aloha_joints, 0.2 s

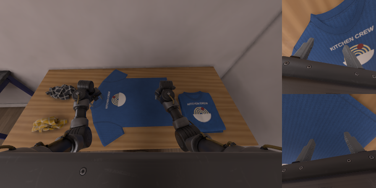R joints 21 -4 -18 76 19 -95 45, 546 -154 890, 5 0 -100, -72 -69 -4, 77. L joints 21 4 12 76 -17 -95 53, 548 345 889, 5 2 -100, 75 -66 2, 77. Torso joints 945. Base. Head 0 56. Camera 121 0 1629, 56 0 -83, 0 -100 0
[0.364, 0.071, 0.215, 1.329, -0.300, -1.650, 0.918, 0.70, 0.372, -0.072, -0.308, 1.320, 0.338, -1.650, 0.784, 0.70, 0.945, 0.000, 0.000, 0.000, -0.001, 0.980]

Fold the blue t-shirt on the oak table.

[0.347, 0.076, 0.212, 1.322, -0.226, -1.639, 1.004, 0.68, 0.360, -0.065, -0.284, 1.310, 0.401, -1.636, 0.855, 0.68, 0.945, 0.000, 0.000, 0.000, -0.001, 0.980]
